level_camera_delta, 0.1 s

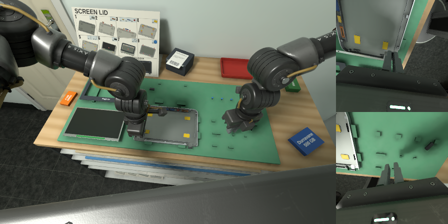R 243 542 263, 0 100 0, 97 0 24, 12. L -101 564 264, 0 100 0, -11 0 -99, 6. Base. Head -7 58. Camera 626, 0 85 53, 100 0 0

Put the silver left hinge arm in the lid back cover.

R500500500 L491513477499500500494 B500500500 E501500
